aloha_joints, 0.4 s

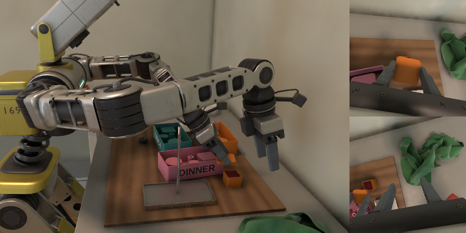R joints 106 51 -96 71 -88 85 20, 574 -360 984, 25 0 -97, 0 -100 0, 56. L joints 97 -12 -106 68 -116 64 78, 542 -161 892, 61 -15 -78, -23 -97 0, 54. Torso joints 333. Base. Camera 260 -951 1310, 15 93 -34, 99 -15 2
[1.691, -0.216, -1.846, 1.181, -2.027, 1.110, 1.367, 0.50, 1.843, 0.882, -1.681, 1.234, -1.531, 1.483, 0.349, 0.51, 0.333, 0.000, 0.000, 0.000]

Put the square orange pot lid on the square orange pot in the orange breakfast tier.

[1.629, -0.357, -1.865, 0.896, -2.014, 1.182, 1.427, 0.40, 1.843, 0.882, -1.681, 1.234, -1.530, 1.482, 0.349, 0.51, 0.333, 0.000, 0.000, 0.000]
